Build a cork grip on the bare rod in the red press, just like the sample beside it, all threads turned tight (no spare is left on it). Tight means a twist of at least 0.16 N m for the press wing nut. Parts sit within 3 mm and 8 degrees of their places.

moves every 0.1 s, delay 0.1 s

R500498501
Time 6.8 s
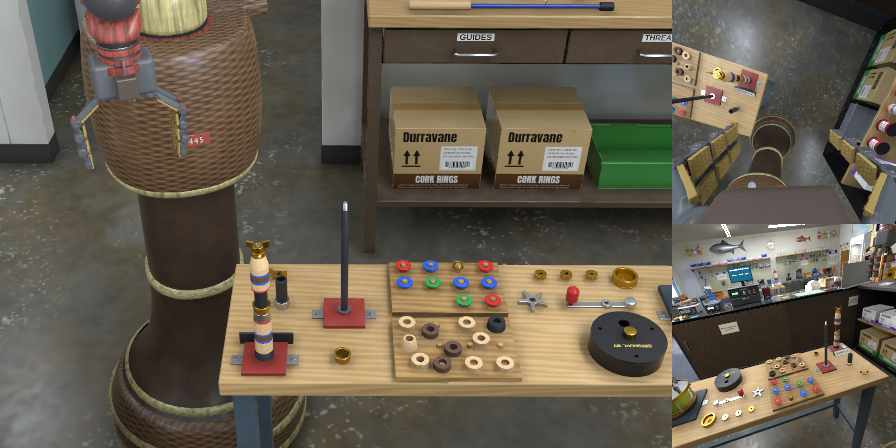C535 R421682552500600501406500465132e417538625

B499503500
B498511500
B495522500
B493532500
B491540499
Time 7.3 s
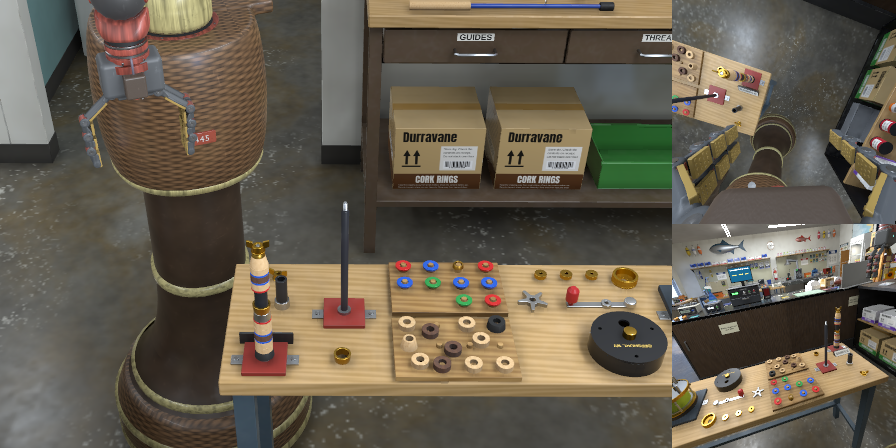C535 R427682556500600501406501465132e424537630

B489546499
B488550500
B489551500
B489550499
B490546499
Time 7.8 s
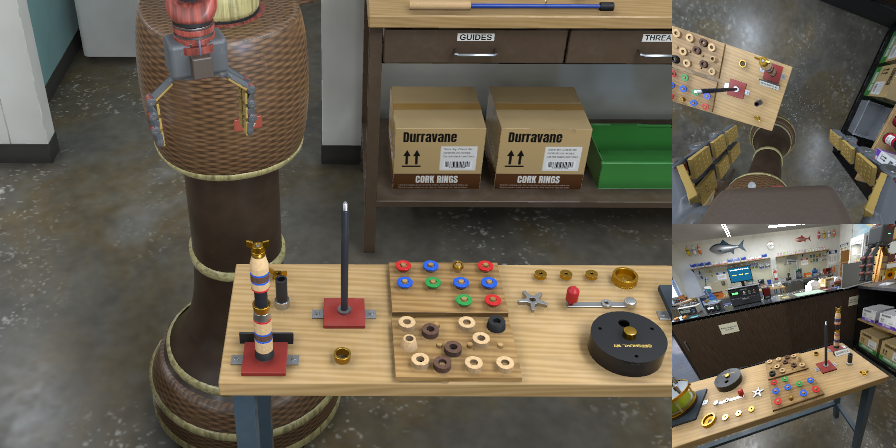C535 R450682572500600501406500465132e446538644

R499499501 B491539500
B493530500
B495520500
B498510500
hold
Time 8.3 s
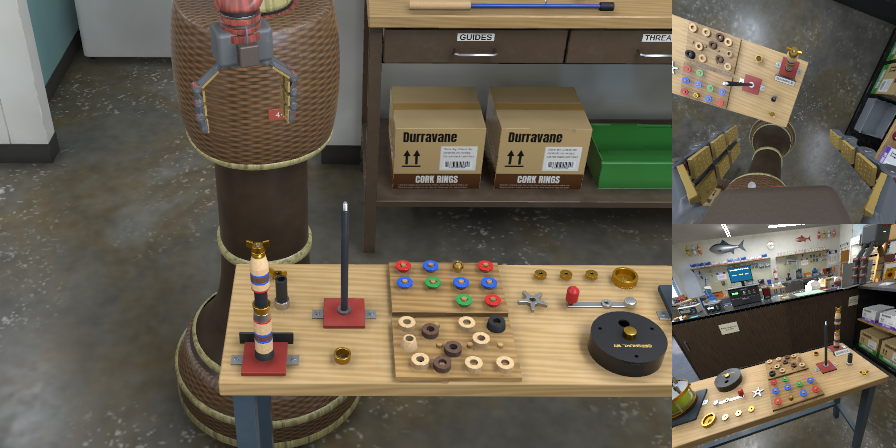C535 R463682580500600501406500465132e458538652

hold
hold
hold
hold
hold
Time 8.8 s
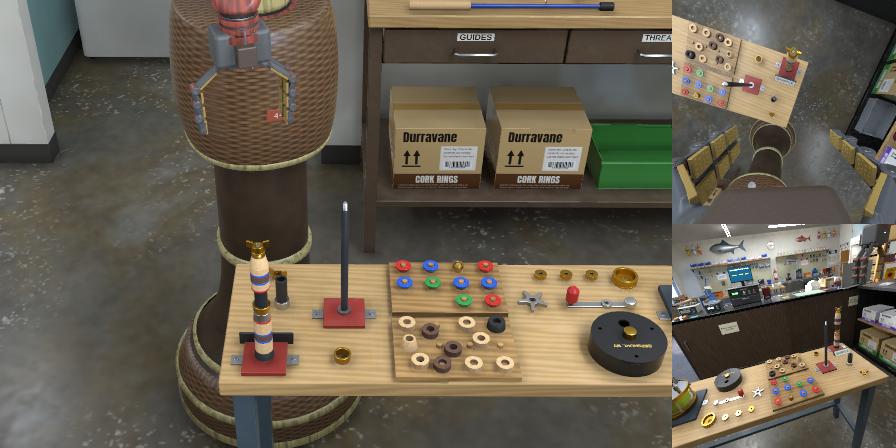C535 R462682579500600501406500465132e458537653

hold
hold
R508496499499500500460
R519493498498499499460
R531490497498498499460
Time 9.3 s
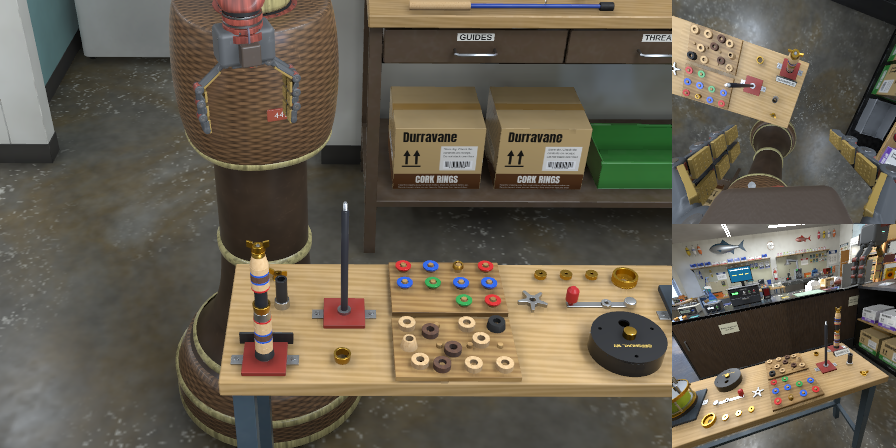C535 R466681579500600499407500464132e460537654

R541488496497497499500
R548486494495496498500
R551485493494496497460
R552484493494496497460
R552484493494495496460
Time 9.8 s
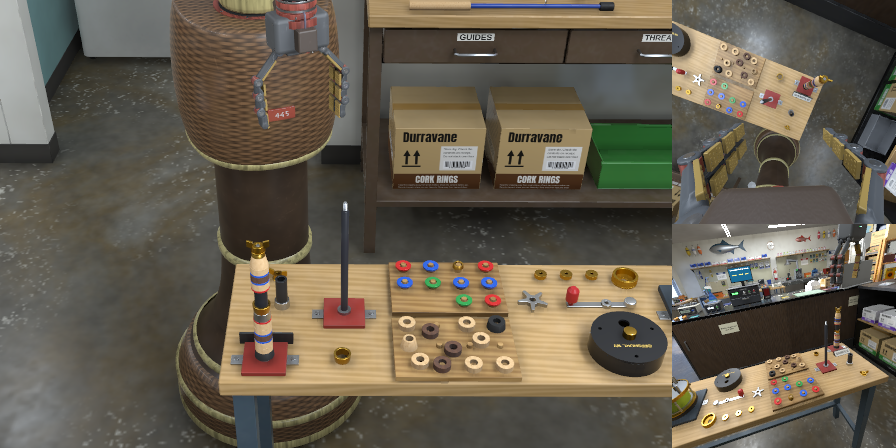C535 R492675575503600491409499458109e469535658

R552484493494494496460
R552484493494495496460
R552484492493495495460
R552484492493494495462
R551484492494494495500
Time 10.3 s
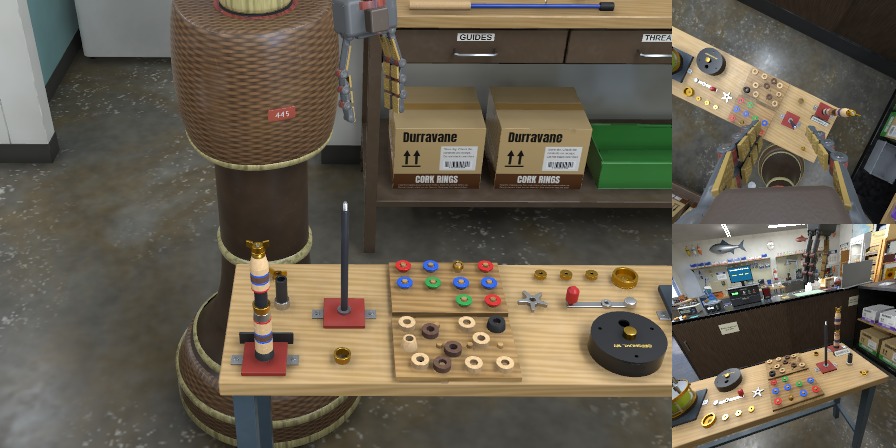C535 R521667572511597480414499450063e477535661

R552483492494495495500
R551484492493495495500
R551484492494494495500
R551484492494495495500
R551484492494495496500
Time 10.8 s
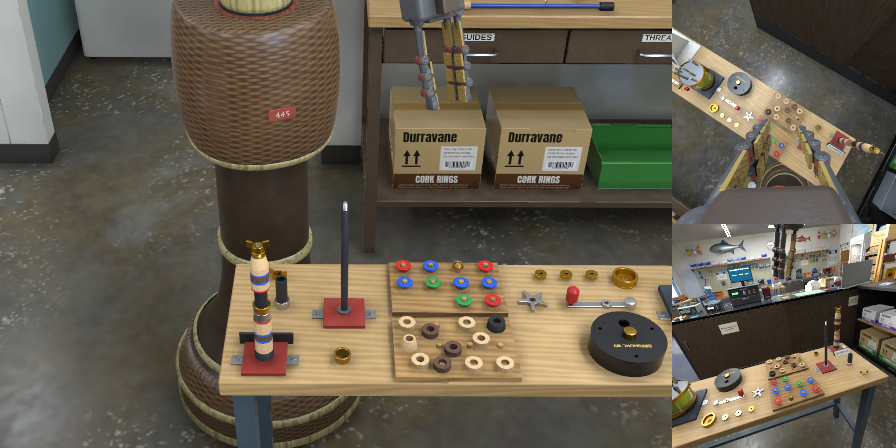C535 R550659567520594471419500442043e486537661

R548485493495496496500
R543485494496496496500
R534489496497497497500
R525491497498498497500
R517492498
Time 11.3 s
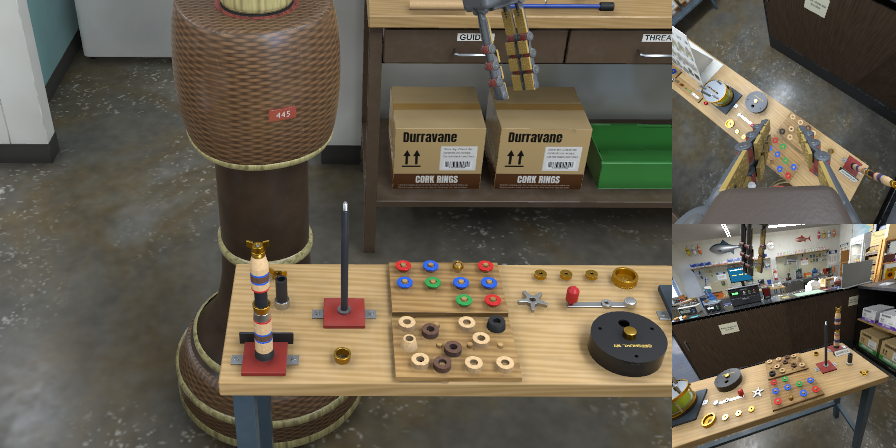C535 R572654564526591467422500437043e494540660

R511493498499499499500
R506496499499499499500
R504498500
hold
hold
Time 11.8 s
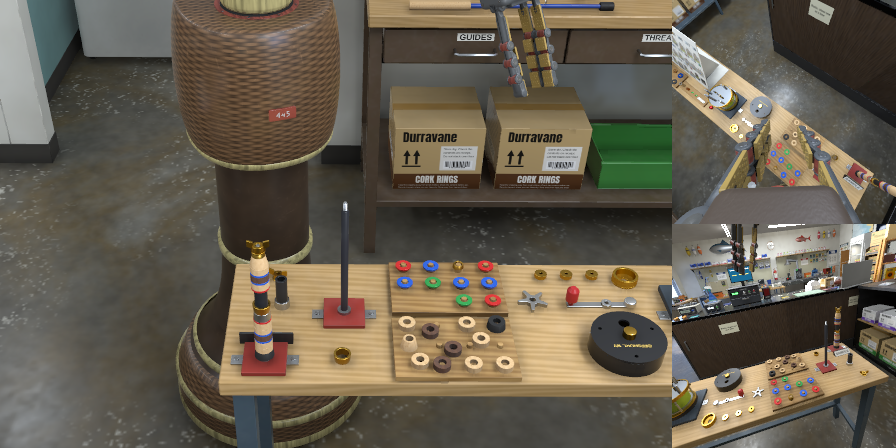C535 R576652564528590466423500436043e496541659

hold
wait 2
R497497501
R497496502
R497496502
hold
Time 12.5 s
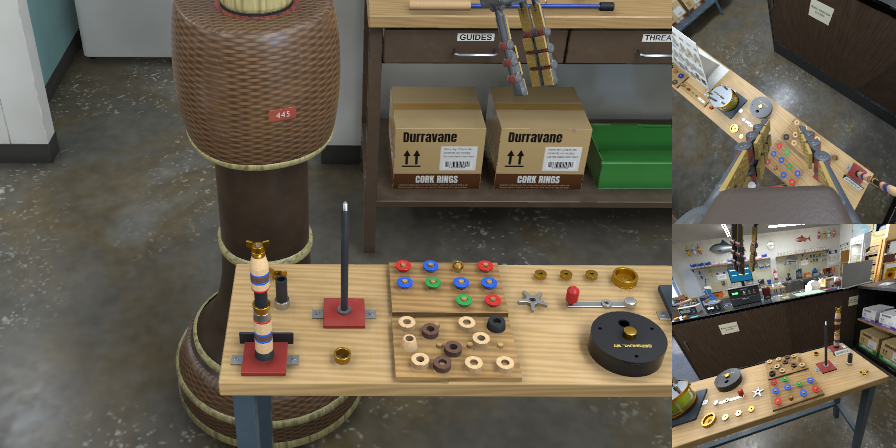C535 R576652564528590466423500436043e495540659

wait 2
R498499501
R498501501
R498504501e504509495
R498508501e504514496
R498512501e503518496
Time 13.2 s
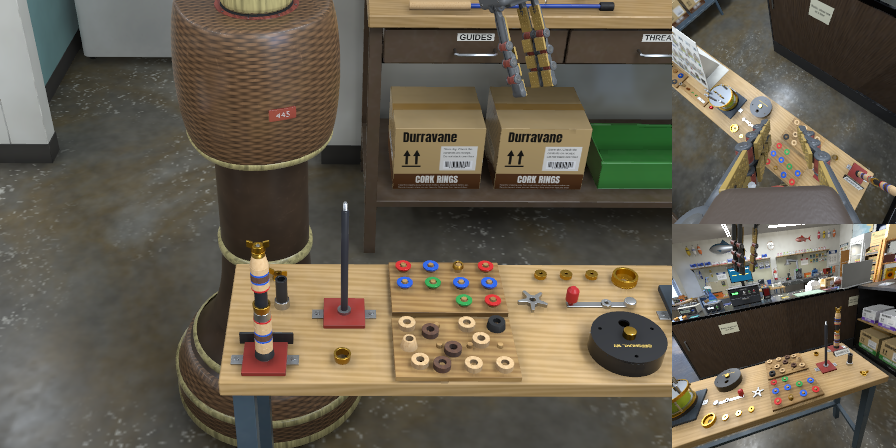C535 R576654564528590466423500436043e496543659

R499514501e504520496
R499516501e504521496
R498519501e504522495
R498520501e504522495
R498518501e504522495
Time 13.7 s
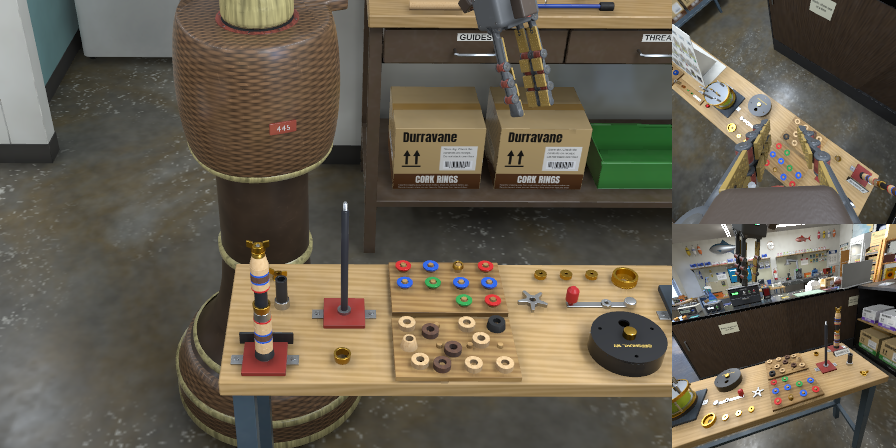C535 R576664564528590466423500436043e496552659

R499515501e504521496
R498513501e503520496
R498514501e504520496
R498514500e503520496
R499516500e504521495
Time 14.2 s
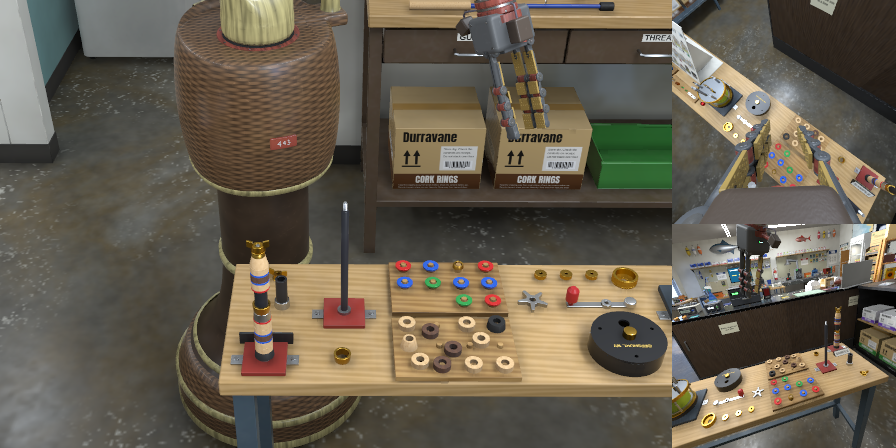C535 R576673564528590466423500436043e496561659

R499514501e504520496
R499514501e503520496
R498514501e503520496
R498515501e503520496
R498513501e503520496
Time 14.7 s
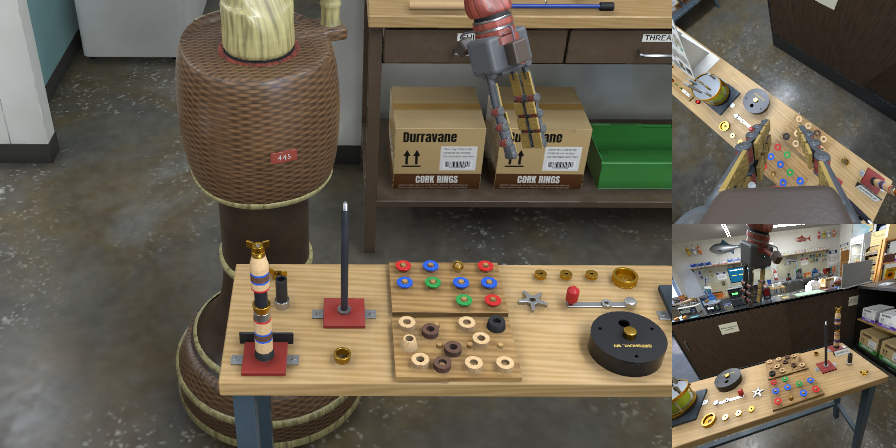C535 R576682564528590466423500436043e496571659

R499514501e503520496
R499515501e504520496
R498514501e504520496
R498515500e503520496
R498515500e503520496
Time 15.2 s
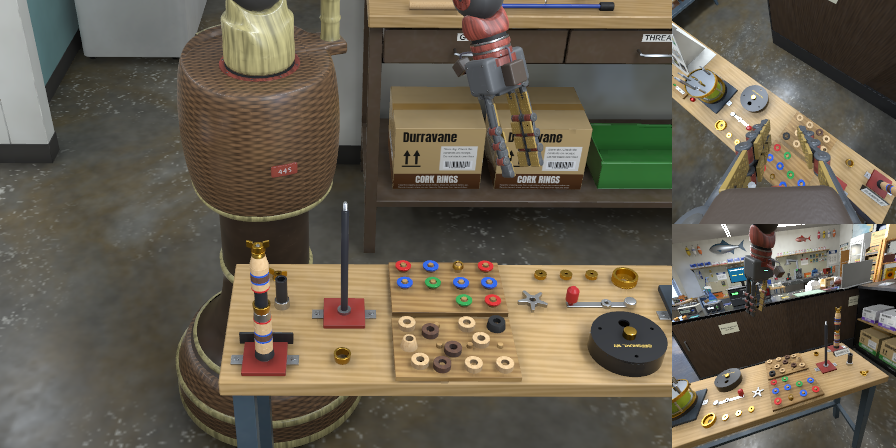C535 R576691564528590466423500436043e496580659

R499515501e504520496
R499513501e503519497
R499514501e503519496
R498514501e503519496
R498514501e503519496
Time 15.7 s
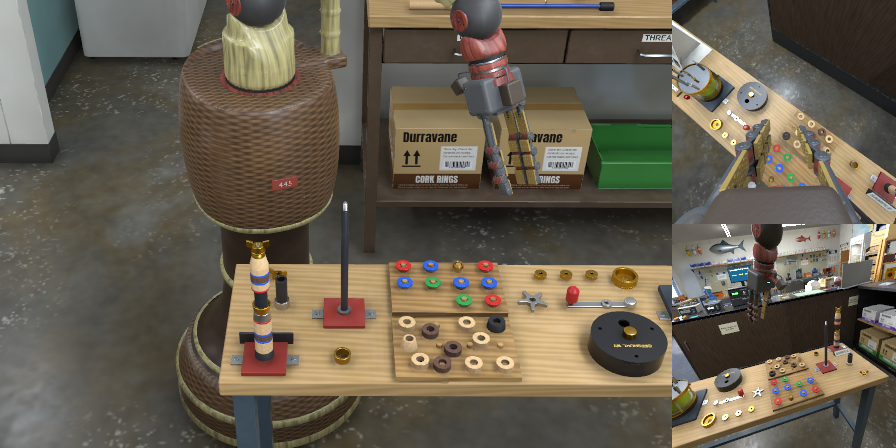C535 R576700564528590466423500436043e496588659

R498512501e503519497
R499514501e503520496
R499514500e503520496
R499515500e503520496
R498513501e503519497
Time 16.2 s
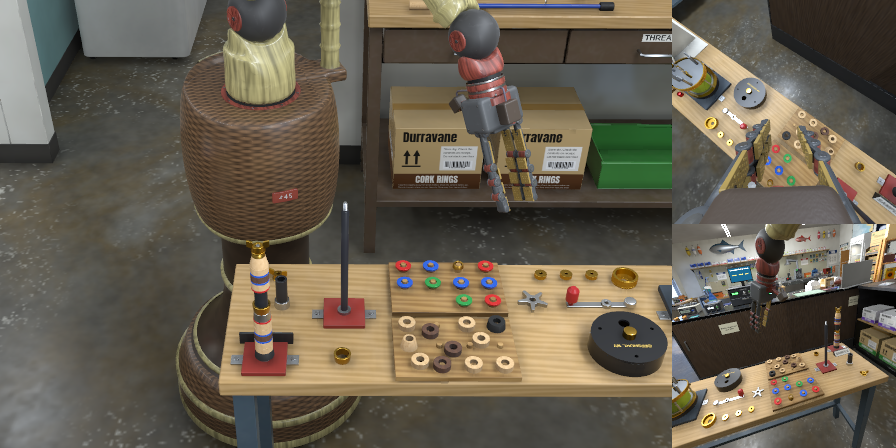C535 R576709564528590466423500436043e496597659

R498514501e503519497
R499515501e504520496
R499515501e504520496
R499514501e503519496
R498512500e503518497
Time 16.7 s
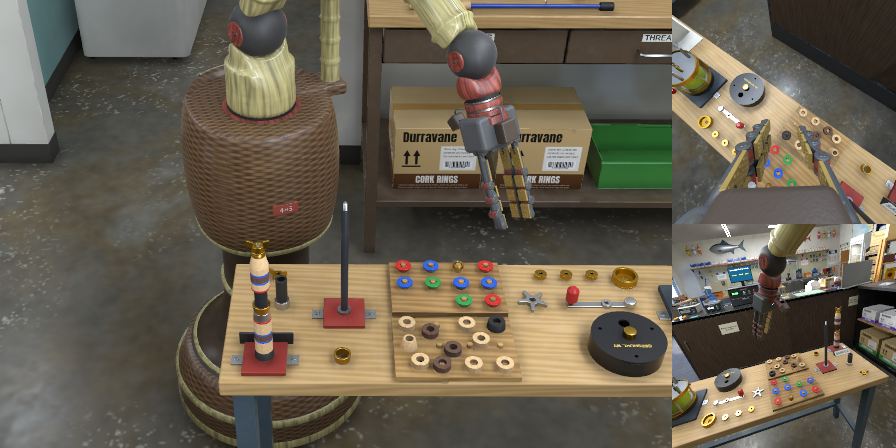C535 R576718564528590466423500436043e496606659

R498513501e503518496
R498513501e503518496
R499513501e503518497
R499513500e503519496
R499513501e503519497
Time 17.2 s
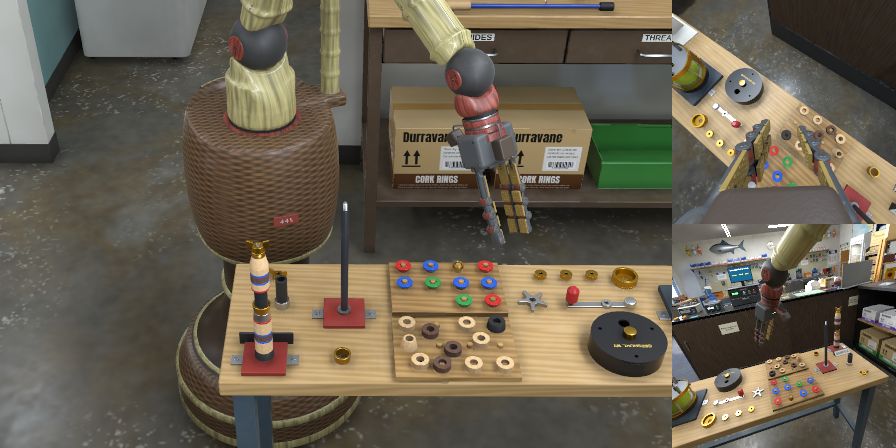C535 R576726564528590466423500436043e496614659

R499514501e503519497
R499514501e503519496
R498514500e503519496
R498513500e503519497
R499514501e503519497
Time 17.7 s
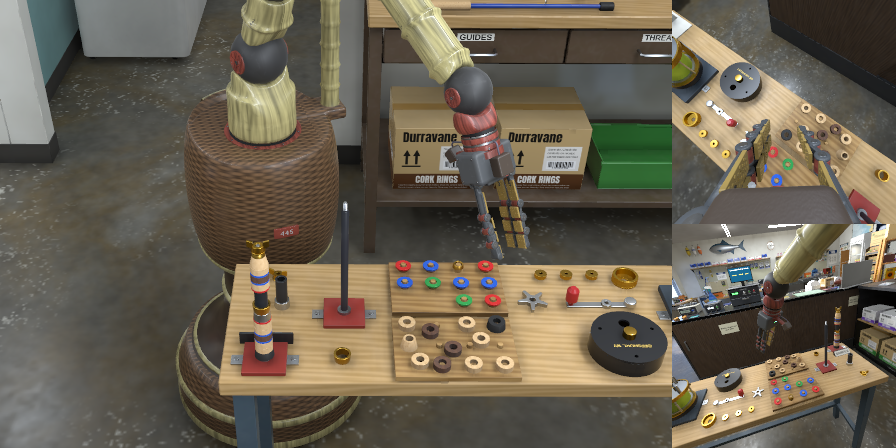C535 R576734564528590466423500436043e496623659

R499514501e503519497
R499514501e503519496
R498513501e503518497
R499513501e503518497
R499514500e503519496
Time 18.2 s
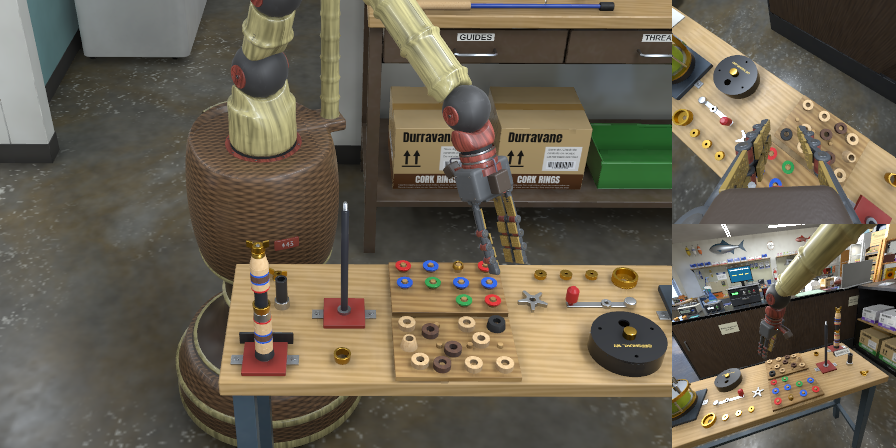C535 R576742564528590466423500436043e496631659

R499514500e503519496
R498513501e503518497
R498511501e502517497
R499508501e502516498
R499505500e502514498
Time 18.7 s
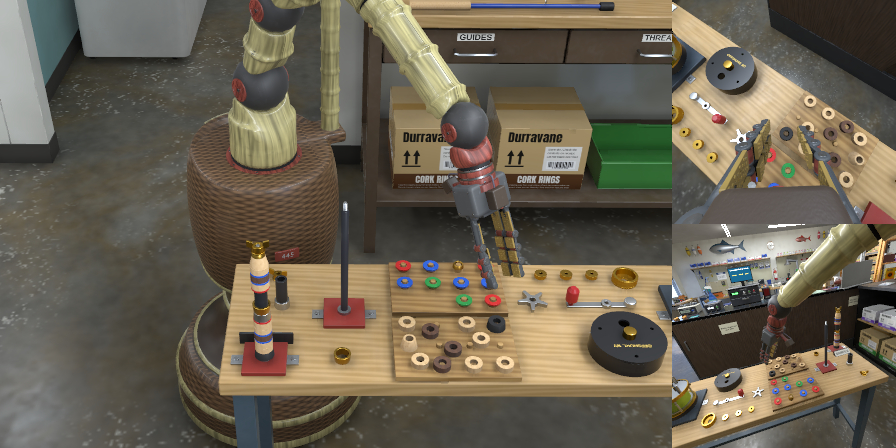C535 R576750564528590466423500436043e496639659

hold
hold
R499498501
hold
hold
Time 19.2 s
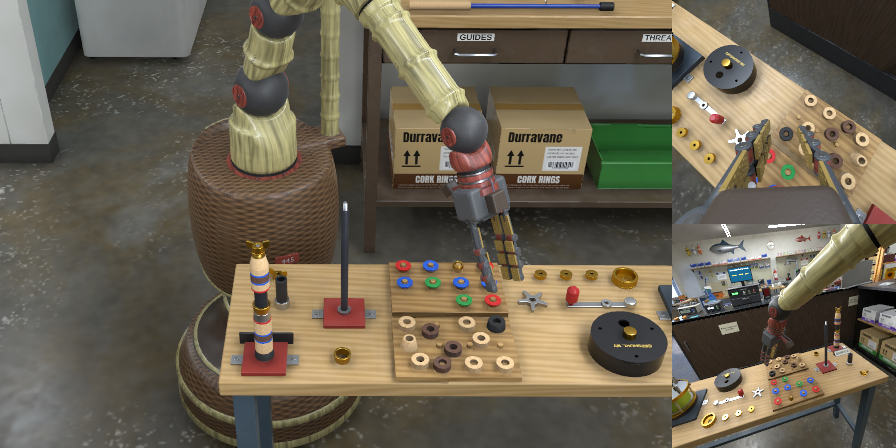C535 R576751564528590466423500436043e496640659

hold
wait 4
R499500500
R499509498
R499520496
R499531496
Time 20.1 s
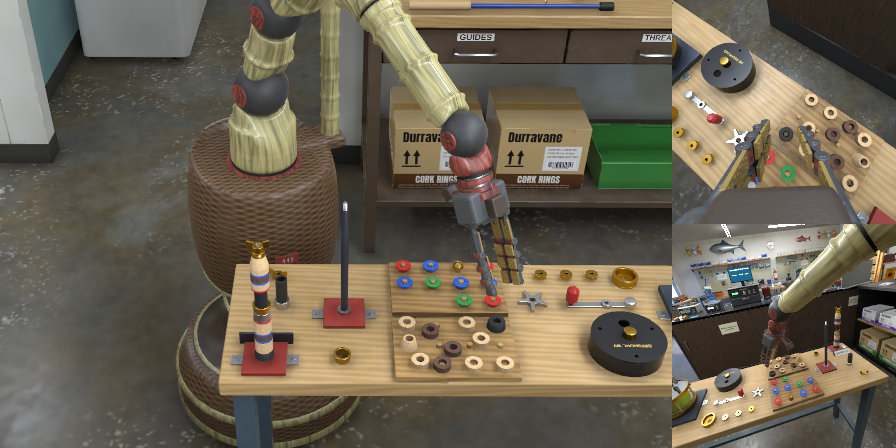C535 R576756563528590466423500436043e497642657

R500536497
R499534499
R499527500
R498517501
R499508501
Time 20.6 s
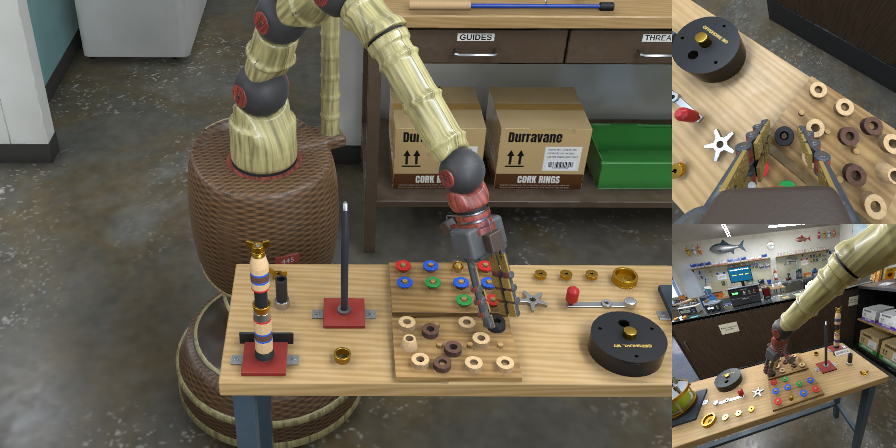C535 R576773562528590466423500436043e501649651

R499503501
hold
hold
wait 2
R498498500499500500482
hold
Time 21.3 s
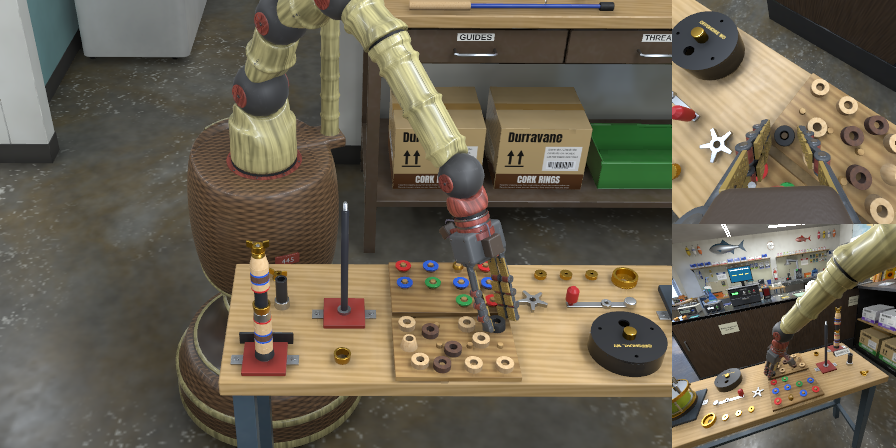C535 R576774562528590466423500436043e502649651

R499499500
hold
hold
hold
hold
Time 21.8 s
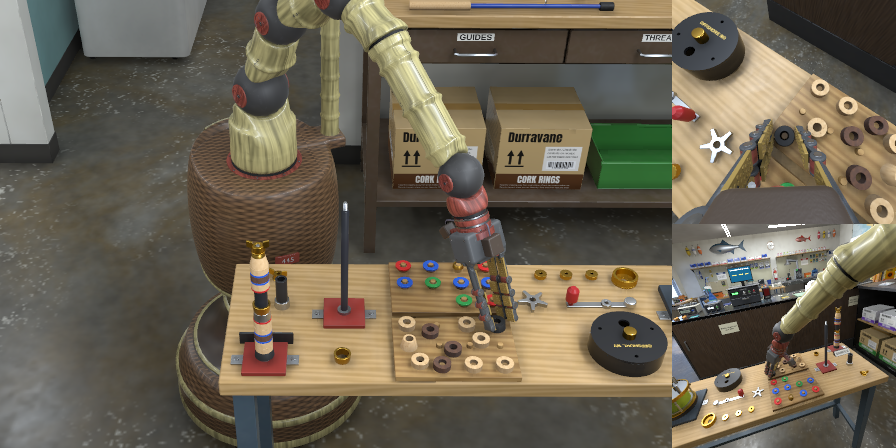C535 R576774562528590466423500436032e502650651

R498499500500500500500
R498499500500500500493
hold
hold
hold
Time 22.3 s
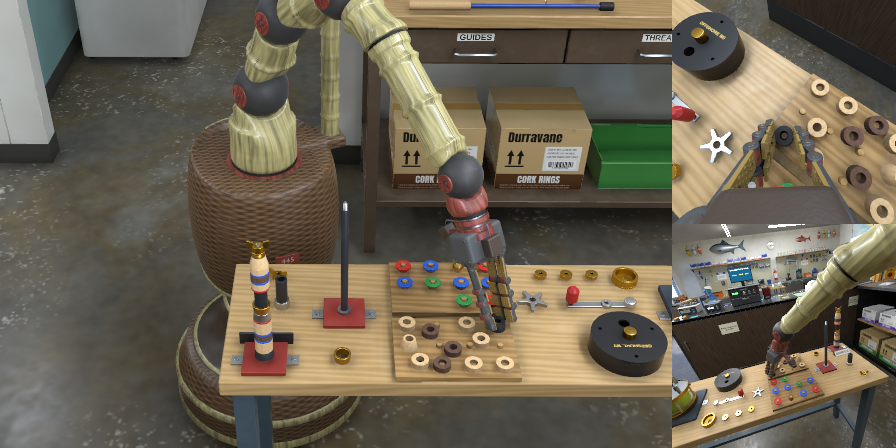C535 R576774562528590466423500436029e502650651

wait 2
R497490501
R494479501
R488467502500501500500
R482460504500502500500
R475455505500504500500
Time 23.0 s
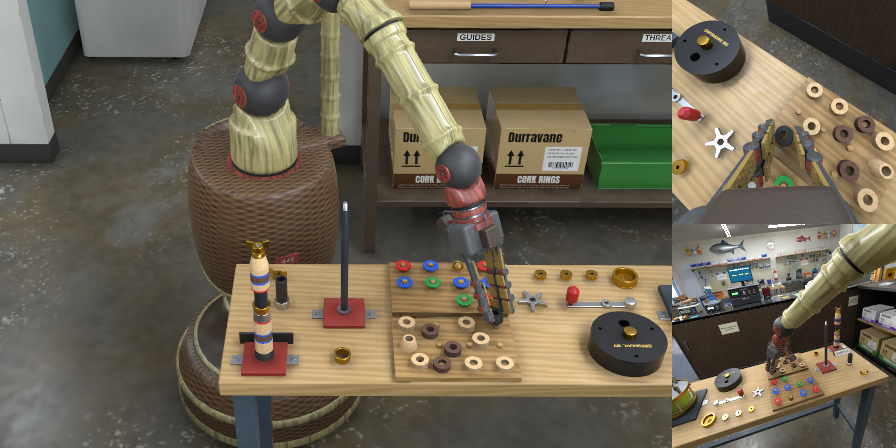C535 R573765562528590466422500437029e496643656

R470454506500505500500
R467455506500505500500
R466456506501506500500
R464456506501506500500
R463457506500507501500
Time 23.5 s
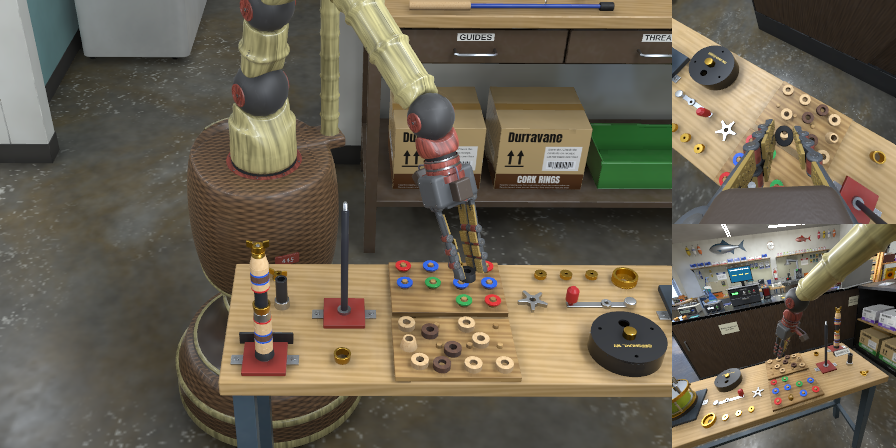C535 R556741565525589463417501444029e482631669

R462458506500507501500
R462459507500507501500
R460461507500507500500
R458463507501506500500
R455465507501506501500
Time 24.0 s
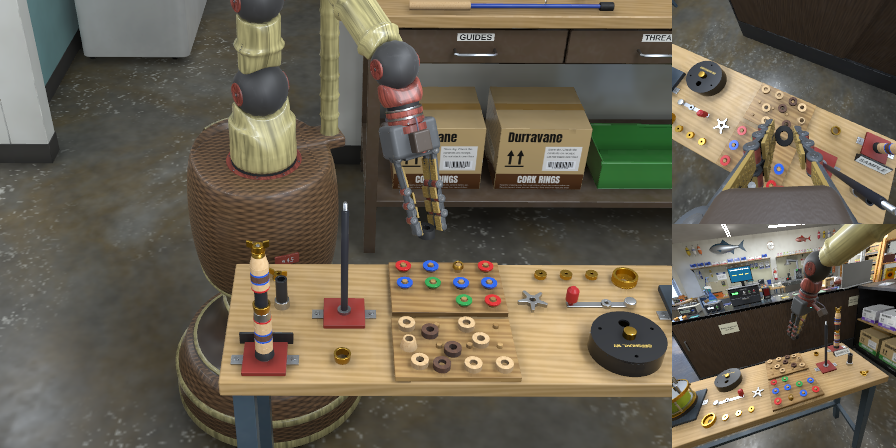C535 R536720568521589460411500455029e469624683

R454468508500506501500
R455475508500506501500
R457481507500505500500
R464489506501503501500
R472493505500502501500
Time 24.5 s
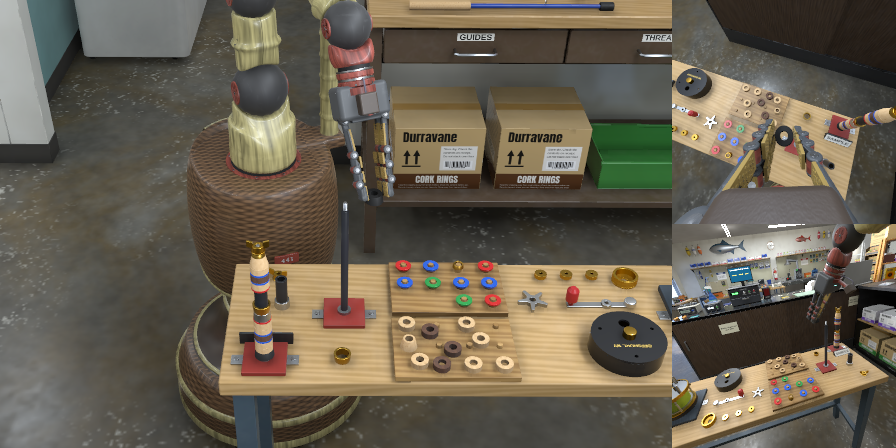C535 R513707572517589458407501463029e460621695

R480498503
R485499503500501500500
R490499502
R493499502
hold
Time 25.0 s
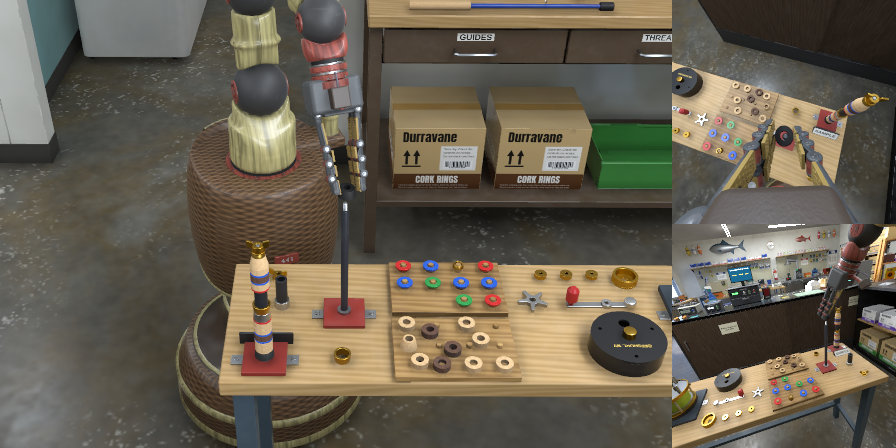C535 R505706573516590458406500465029e459621698

hold
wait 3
R499499500
hold
hold
hold
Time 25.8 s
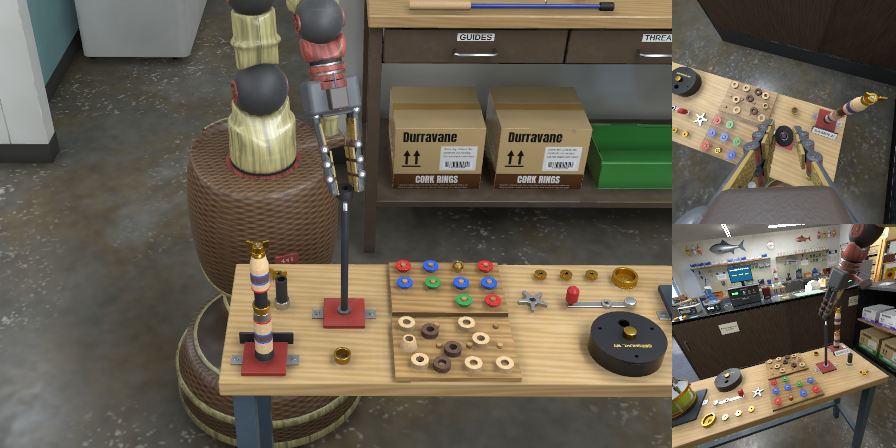C535 R504707573516590458406500465029e459621698

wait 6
R500500501
R500503501
R500505501
R499504501
R499503500
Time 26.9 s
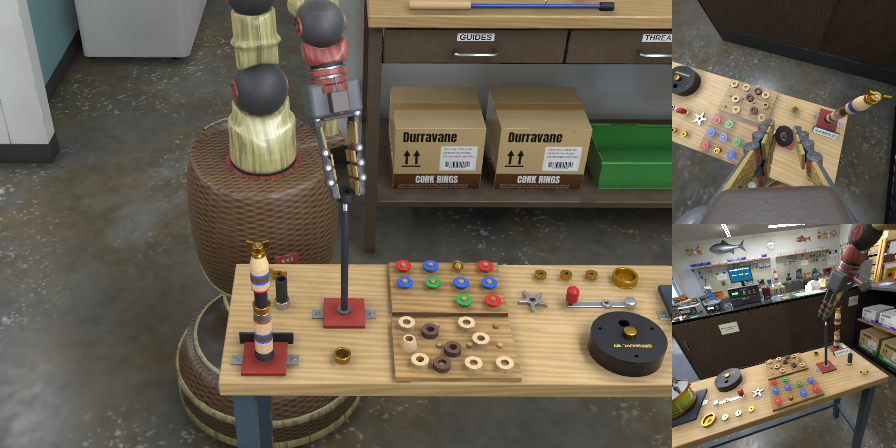C535 R505709573516590458406500465029e459621697

R499504500
R499505501
R498504501
R498503501
R499503501
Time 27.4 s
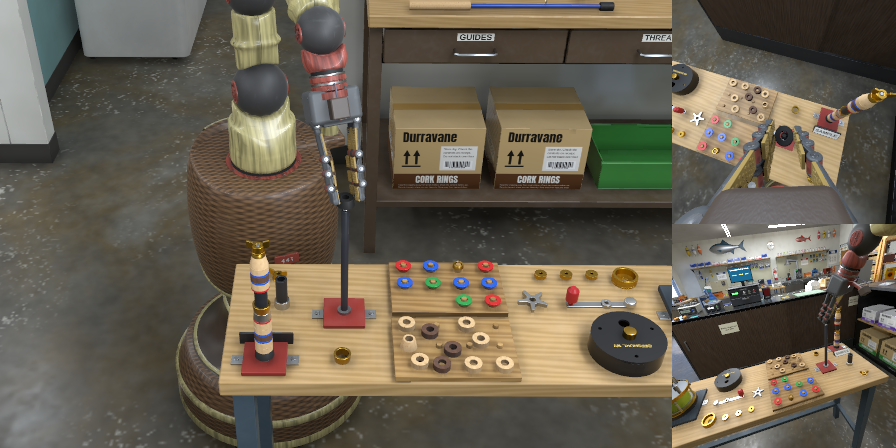C535 R505712573516590458406500465029e459621697

R499504501
R499504501
R499505500
R499504500
R498504501
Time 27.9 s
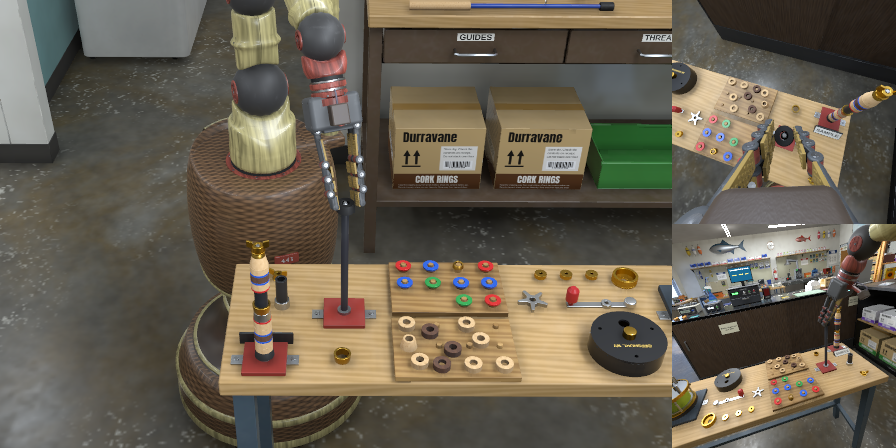C535 R505715573516590458406500465031e460621696

R498504501500500500504
R499505501
R499504501
R499502501
hold
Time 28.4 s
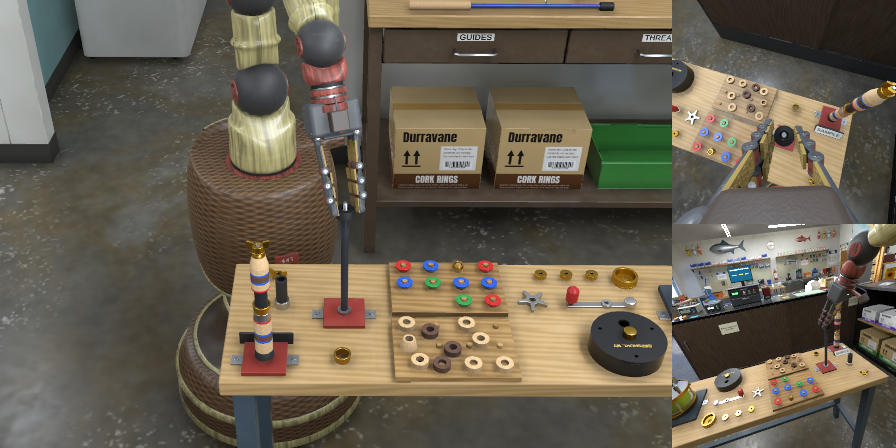C535 R505718573516590458406500465032e460621695

hold
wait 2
R499503501
R499509501
R499516500
R499520500
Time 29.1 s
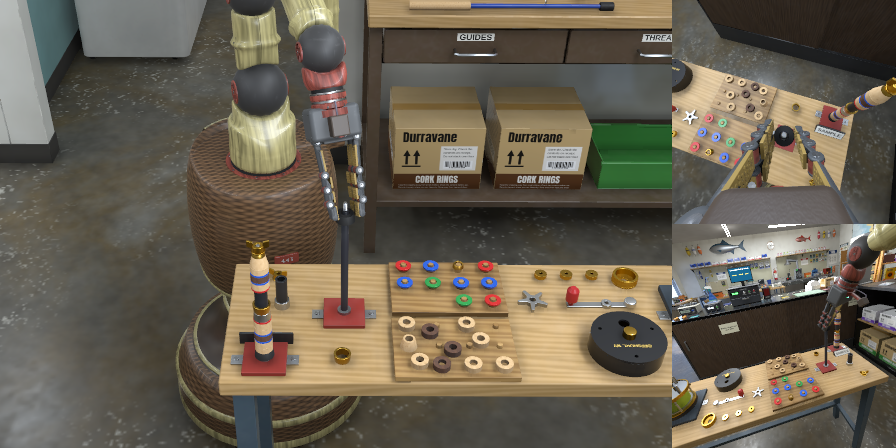C535 R505722573516590459406500465032e460622694

R499525500
R499529501
R499530501
R499530501
R499530500
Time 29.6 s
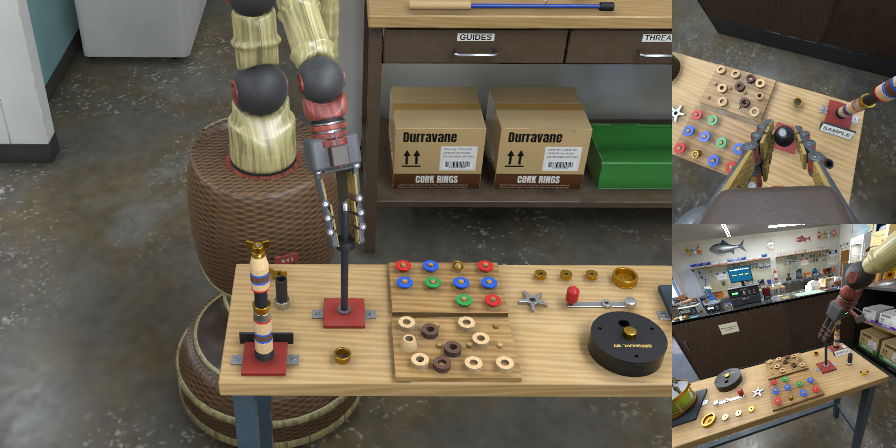C535 R505738573516590459406500465032e463624687

R499531501
R499531501
R499530501
R499529501
R499530501
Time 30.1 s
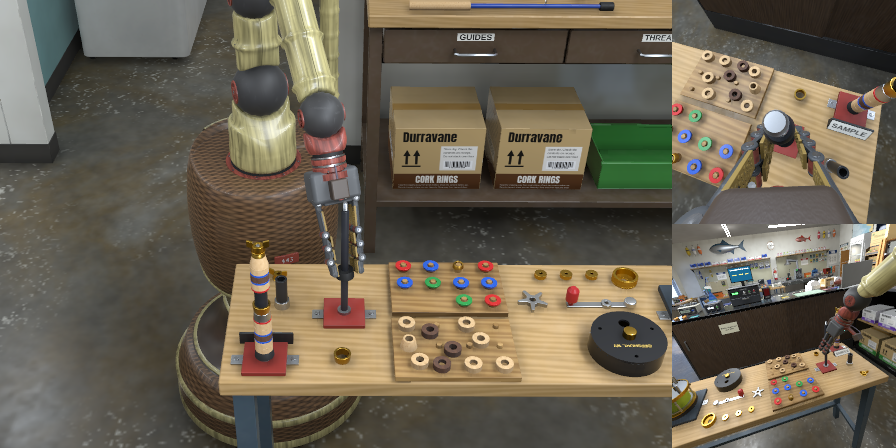C535 R505755573516590459406500465032e466628679

R499530500
R499527500
R499523500
R499518501
R499514501
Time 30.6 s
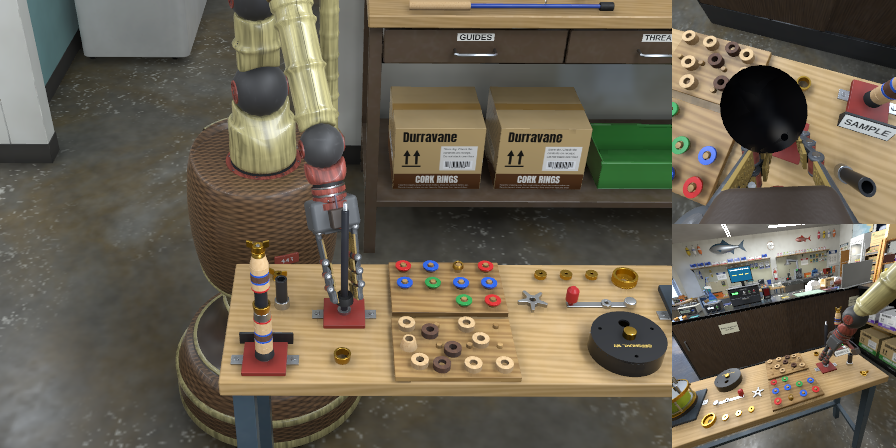C535 R505770573516590459406500465032e469632670

R499508501
R499503501
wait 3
R499498500500500500511
hold
hold
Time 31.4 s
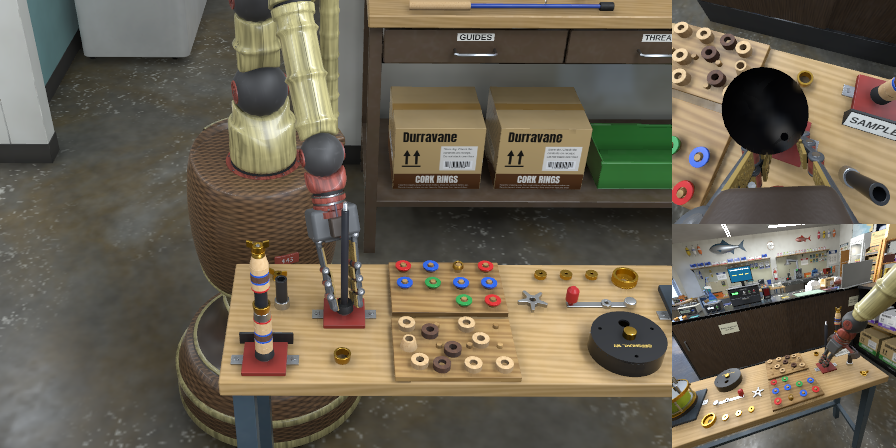C535 R505773573516590459406500465032e469633668

R499499501
hold
hold
R498498505
R495497514
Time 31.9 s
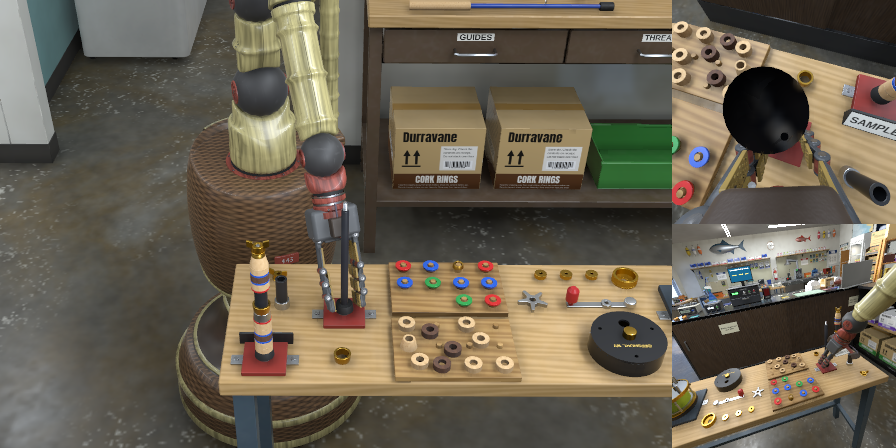C535 R505773573515590459406500465043e469633669

R496494524
R500492531
R510491531500499500500
R523490525500498500500
R534489514501497500500
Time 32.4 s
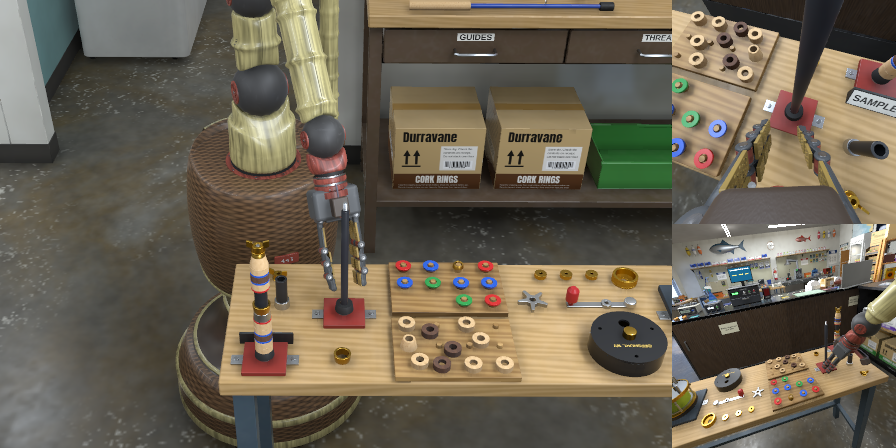C535 R508769587516589458407500464043e468630680

R540489503501497500500
R540491489501496500500
R536494474500495499500
R529497463500495499500
R521499459500496499500
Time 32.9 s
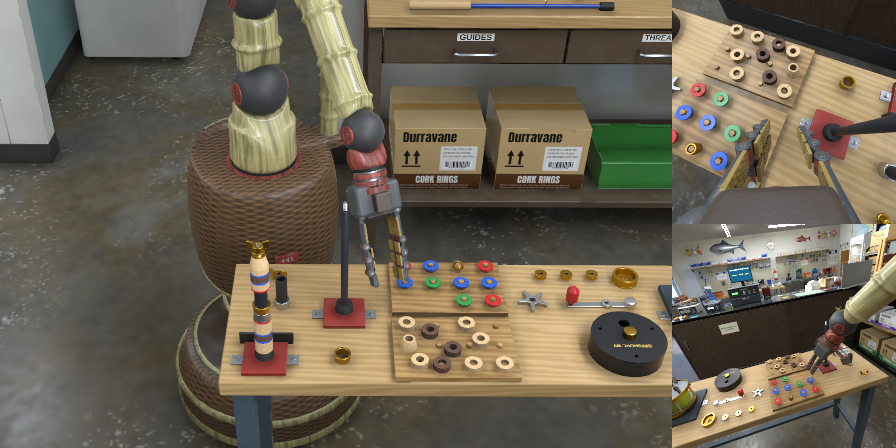C535 R528766579518590460410499457043e476632673

R513500462500497499500
R507500469499498499500
R503499478499498499500
R502499485
R501498489499499500500
